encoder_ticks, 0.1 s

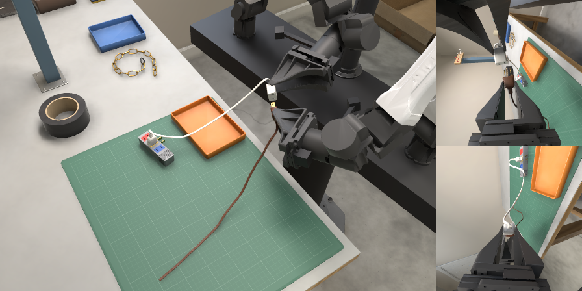R joints 84 11 120 16 157 -24, 257 10 175, 94 12 -33, -34 16 -93, 24. L joints 12 -1 151 -30 31 70, 308 75 163, 25 -93 -26, -18 22 -96, 21. Camera 787 445 783, -41 -48 -77, -77 64 1
3004,2174,3413,2232,3834,1779,24,2186,2037,3768,1712,2396,2844,21

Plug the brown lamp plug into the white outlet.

3004,2174,3413,2232,3834,1779,14,2192,2030,3770,1713,2401,2846,11
